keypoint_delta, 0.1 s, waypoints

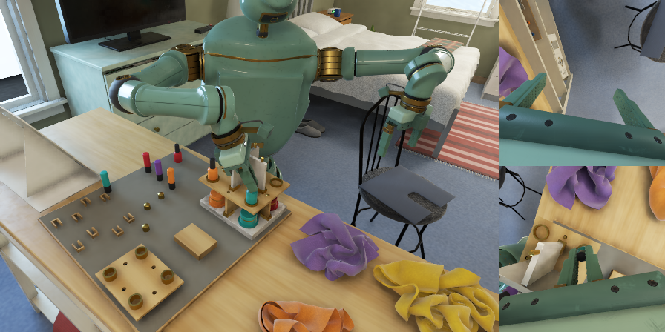R 29 472 591, 41 91 -3, -7 0 -100, 13. L 430 460 761, 0 100 0, 88 0 48, 110. Camera 634, 3 58 81, 100 -5 0

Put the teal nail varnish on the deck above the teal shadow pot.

R500504500500499488501499514 L500500500501500500500500501
